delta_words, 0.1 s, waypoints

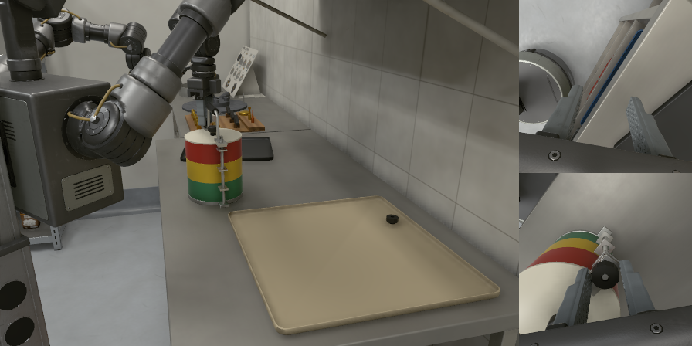R -153 290 1227, 0 100 0, 33 0 94, 32. L -408 362 1549, 0 100 1, 86 -1 51, 49. Base. Camera 484, 0 35 94, 100 0 0

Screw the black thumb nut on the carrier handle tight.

R right 0 cw 15 close 8 L right 0 tipaway 0 B500500500
